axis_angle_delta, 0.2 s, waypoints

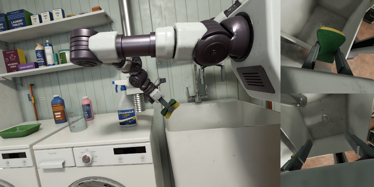R 510 60 493, 0 0 -100, 0 -100 0, 104. L 355 322 389, 23 -58 -78, -96 -26 -9, 42. Camera -364 356 562, 98 15 -10, 13 -98 -13

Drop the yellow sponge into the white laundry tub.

right position: 0.0 0.0 0.0
left position: 1.6 -5.5 -2.1; rotation: -0.78 -0.25 -0.57 1.8; gripper: 3.9
